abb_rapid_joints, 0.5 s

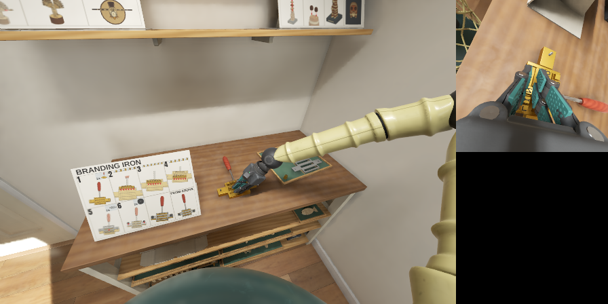R joints 119 35 42 122 -54 -24 -64, 591 -13 57, -6 55 -83, 91 36 18, 12. Torso joints 653. Base. Camera 135 6 662, 77 6 -64, 7 -100 0
MoveAbsJ [118.8,35.0,41.7,122.1,-54.3,-23.8,-63.9], vmax, fine, tool0;
g_MoveTo 12.0;
Set_torso [653.2];
Set_base [0.0,0.0,0.0];

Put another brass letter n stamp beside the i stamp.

MoveAbsJ [115.4,34.6,45.3,117.3,-47.9,-33.8,-65.8], vmax, fine, tool0;
g_MoveTo 0.2;
Set_base [0.1,0.0,0.0];
